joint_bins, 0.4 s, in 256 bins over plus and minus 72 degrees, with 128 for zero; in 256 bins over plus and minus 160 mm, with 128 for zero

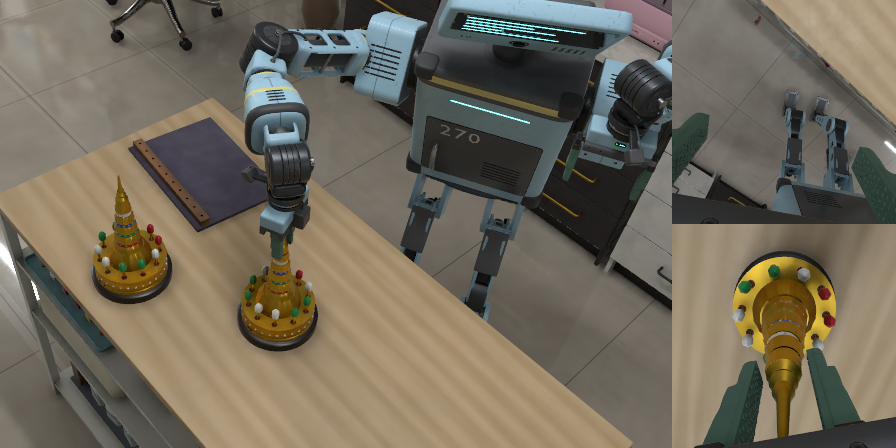R joints -44 141 65 78 -70 86 128, 574 -289 233, 0 0 -100, -100 6 0, 35. L joints 8 143 43 108 144 -89 45, 363 234 428, 0 0 -100, 0 -100 0, 110. Torso joints 452. Base. Camera 1525 57 1356, -67 -17 -72, -34 94 9

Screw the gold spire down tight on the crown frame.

126 127 132 128 126 131 44 82 129 128 128 128 128 127 128 255 126 128 128 128
